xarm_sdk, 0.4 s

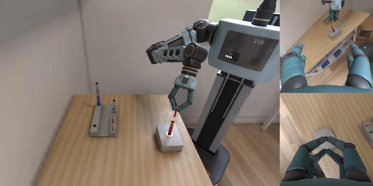R 488 -86 174, 47 14 -87, 31 -95 1, 2, tips 19 -8 131, 19 10 131, -19 6 130, -19 -6 130. L 407 237 320, 42 -70 -57, -88 -19 -43, 112, tips 19 66 131, 19 -66 131, -19 -66 131, -19 66 131. Base. Camera 957 97 551, -64 -52 -56, -67 74 8
right.set_servo_cartesian([487.8, -86.2, 174.0, 179.1, -29.1, 18.5])
right.set_gripper_position(15)
right.move_thumb(18.8, -8.1, 130.7)
right.move_index(18.6, 10.0, 131.2)
right.move_middle(-18.6, 5.9, 130.0)
right.move_ring(-18.6, -5.7, 130.0)
left.set_servo_cartesian([406.5, 237.2, 319.6, -142.9, -44.5, -106.1])
left.set_gripper_position(850)
left.move_thumb(18.6, 66.1, 131.0)
left.move_index(18.6, -66.2, 131.0)
left.move_middle(-18.6, -66.2, 131.0)
left.move_ring(-18.6, 66.2, 131.0)
base.move(0.0, 0.0, 0.0)

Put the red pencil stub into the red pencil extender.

right.set_servo_cartesian([499.4, -81.6, 160.5, 178.8, -29.0, 18.7])
right.set_gripper_position(0)
right.move_thumb(18.8, -0.4, 127.5)
right.move_index(20.6, -2.0, 125.6)
right.move_middle(-18.6, -2.9, 125.6)
right.move_ring(-18.6, 3.1, 125.6)
left.set_servo_cartesian([406.8, 237.3, 319.5, -142.8, -44.5, -106.2])
